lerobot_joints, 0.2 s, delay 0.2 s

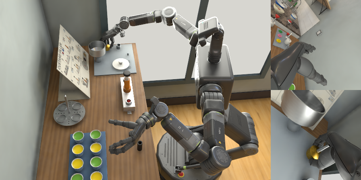R joints 106 50 -118 60 115 -32 -12, 683 -409 39, 13 3 -99, 97 22 14, 40, tips 15 19 124, 24 73 125, 6 74 125, -10 40 61, -21 40 55. L joints 3 91 29 119 18 -81 159, 476 558 400, 98 19 2, 19 -98 3, 96, tips 15 12 123, 21 -106 124, 4 -106 125, -13 -107 122, -28 -104 102. Torso joints 227. Base. Camera 342 1149 1302, 6 -68 -73, -99 -10 1
{"right_j1.pos": 106.5, "right_j2.pos": 50.1, "right_j3.pos": -118.3, "right_j4.pos": 59.7, "right_j5.pos": 115.1, "right_j6.pos": -31.9, "right_j7.pos": -12.4, "right_grip.pos": 42, "right_thumb_x.pos": 15.0, "right_thumb_y.pos": 18.6, "right_thumb_z.pos": 124.3, "right_index_x.pos": 23.8, "right_index_y.pos": 73.0, "right_index_z.pos": 125.3, "right_middle_x.pos": 6.4, "right_middle_y.pos": 74.1, "right_middle_z.pos": 125.2, "right_ring_x.pos": -9.8, "right_ring_y.pos": 39.8, "right_ring_z.pos": 61.0, "right_little_x.pos": -20.7, "right_little_y.pos": 39.7, "right_little_z.pos": 54.7, "left_j1.pos": 3.2, "left_j2.pos": 90.6, "left_j3.pos": 29.1, "left_j4.pos": 119.3, "left_j5.pos": 17.9, "left_j6.pos": -80.7, "left_j7.pos": 159.2, "left_grip.pos": 100, "left_thumb_x.pos": 15.1, "left_thumb_y.pos": 12.0, "left_thumb_z.pos": 123.1, "left_index_x.pos": 21.1, "left_index_y.pos": -105.7, "left_index_z.pos": 124.2, "left_middle_x.pos": 4.0, "left_middle_y.pos": -106.2, "left_middle_z.pos": 125.3, "left_ring_x.pos": -12.5, "left_ring_y.pos": -106.9, "left_ring_z.pos": 121.5, "left_little_x.pos": -28.1, "left_little_y.pos": -104.4, "left_little_z.pos": 102.2, "t1.pos": 227.4, "forward.pos": 0.0, "left.pos": 0.0, "turn_left.pos": 0.0}

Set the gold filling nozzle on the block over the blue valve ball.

{"right_j1.pos": 113.0, "right_j2.pos": 60.4, "right_j3.pos": -114.9, "right_j4.pos": 73.5, "right_j5.pos": 118.2, "right_j6.pos": -40.1, "right_j7.pos": -24.6, "right_grip.pos": 26, "right_thumb_x.pos": 16.0, "right_thumb_y.pos": 37.6, "right_thumb_z.pos": 120.4, "right_index_x.pos": 22.6, "right_index_y.pos": 63.6, "right_index_z.pos": 123.5, "right_middle_x.pos": 6.2, "right_middle_y.pos": 63.7, "right_middle_z.pos": 122.4, "right_ring_x.pos": -9.8, "right_ring_y.pos": 40.9, "right_ring_z.pos": 57.0, "right_little_x.pos": -20.8, "right_little_y.pos": 40.2, "right_little_z.pos": 52.0, "left_j1.pos": 3.2, "left_j2.pos": 90.5, "left_j3.pos": 29.1, "left_j4.pos": 119.3, "left_j5.pos": 18.0, "left_j6.pos": -80.7, "left_j7.pos": 159.1, "left_grip.pos": 100, "left_thumb_x.pos": 15.0, "left_thumb_y.pos": 11.9, "left_thumb_z.pos": 123.1, "left_index_x.pos": 21.1, "left_index_y.pos": -105.6, "left_index_z.pos": 124.2, "left_middle_x.pos": 4.0, "left_middle_y.pos": -106.2, "left_middle_z.pos": 125.3, "left_ring_x.pos": -12.6, "left_ring_y.pos": -106.9, "left_ring_z.pos": 121.5, "left_little_x.pos": -28.2, "left_little_y.pos": -104.3, "left_little_z.pos": 102.2, "t1.pos": 227.0, "forward.pos": -0.1, "left.pos": 0.0, "turn_left.pos": 0.0}
